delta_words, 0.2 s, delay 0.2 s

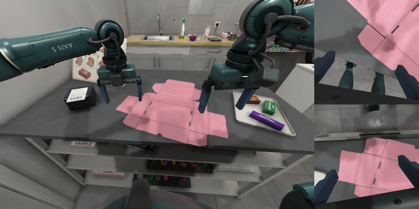R 189 216 258, 0 100 0, -99 0 -12, 110. L -125 253 349, 0 100 0, 99 0 12, 110. Camera 394, 0 63 78, 100 0 0

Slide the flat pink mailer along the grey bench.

R left 8 down 7 away 12 cw 15 tipright 1 L left 6 down 3 near 9 ccw 1 tipright 5
